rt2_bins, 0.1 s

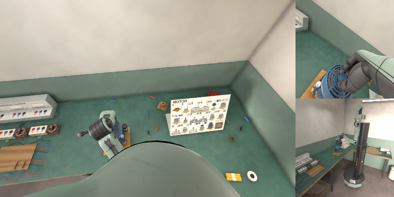R 371 304 261, -3 3 -100, 95 30 -1, 21, tips 20 29 149, 31 67 151, 8 72 150, -13 52 67. Base. Head 12 54. Camera 101 15 988, 57 12 -81, 20 -98 0

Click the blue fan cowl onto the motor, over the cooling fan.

0 128 128 127 128 128 128 242 128 128 128 128 128 128 128 128 128 128 128 128 128 128 128 128 128
